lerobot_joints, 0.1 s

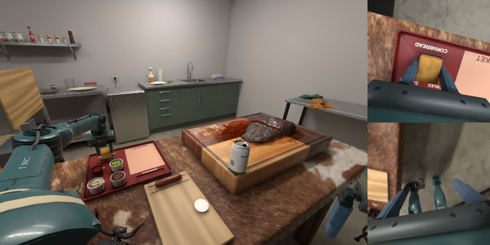R joints 104 35 -82 110 -74 101 -102, 390 -106 230, 0 0 -100, 0 -100 0, 110. L joints 82 77 -94 38 92 -68 26, 380 776 53, 11 22 -97, 90 -44 0, 45. Torso joints 359. Base. Camera 103 56 499, 73 56 -39, 61 -80 0
{"right_j1.pos": 103.5, "right_j2.pos": 34.7, "right_j3.pos": -81.6, "right_j4.pos": 110.0, "right_j5.pos": -73.8, "right_j6.pos": 101.0, "right_j7.pos": -102.3, "right_grip.pos": 100, "left_j1.pos": 82.4, "left_j2.pos": 77.0, "left_j3.pos": -94.1, "left_j4.pos": 38.4, "left_j5.pos": 91.7, "left_j6.pos": -68.4, "left_j7.pos": 26.3, "left_grip.pos": 41, "t1.pos": 358.7, "forward.pos": 0.0, "left.pos": 0.0, "turn_left.pos": 0.0}

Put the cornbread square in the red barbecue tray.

{"right_j1.pos": 103.5, "right_j2.pos": 34.7, "right_j3.pos": -81.6, "right_j4.pos": 110.0, "right_j5.pos": -73.8, "right_j6.pos": 101.0, "right_j7.pos": -102.3, "right_grip.pos": 100, "left_j1.pos": 79.1, "left_j2.pos": 75.7, "left_j3.pos": -93.9, "left_j4.pos": 36.4, "left_j5.pos": 94.0, "left_j6.pos": -66.0, "left_j7.pos": 25.5, "left_grip.pos": 40, "t1.pos": 358.8, "forward.pos": 0.0, "left.pos": -0.1, "turn_left.pos": 0.0}
